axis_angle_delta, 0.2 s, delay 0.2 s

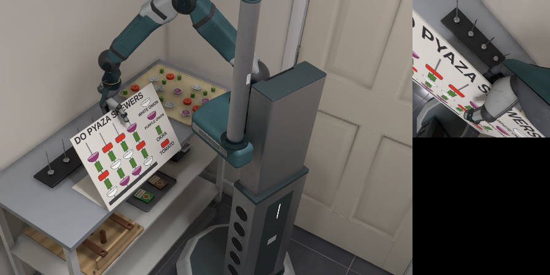R 363 342 221, -58 -19 -80, 76 24 -61, 62, tips 15 8 124, 21 85 125, 4 85 125. Base. Camera -851 987 1345, 56 -50 -66, -63 -78 5

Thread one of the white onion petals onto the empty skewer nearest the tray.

position: 1.4 0.4 2.6; thumb: 0.0 0.0 0.0; index: 0.0 0.1 0.0; middle: 0.0 0.0 0.0
base: 0.0 0.0 0.0
